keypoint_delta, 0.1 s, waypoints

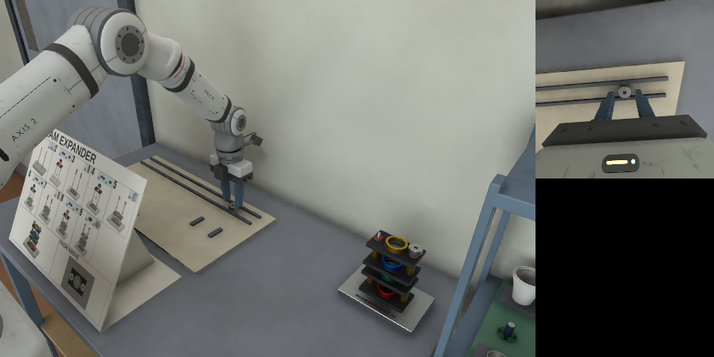R -92 587 896, 0 100 -1, 74 -1 -67, 37. Base. Camera 629, 0 51 86, 100 0 0

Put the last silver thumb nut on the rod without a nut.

R501510500 B500500499
